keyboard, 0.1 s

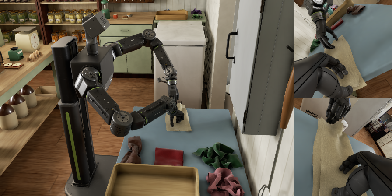R 135 896 1365, 0 100 0, 65 1 76, 39, tips 12 14 105, 20 65 105, 6 65 106, -8 34 56, -18 33 49. L 128 888 1580, 0 100 -6, -9 6 99, 24, tips 13 -21 104, 20 -57 105, 6 -58 105, -8 -34 55, -18 -33 50. Base. Camera 1675, -1 47 88, 100 3 0

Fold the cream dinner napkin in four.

-
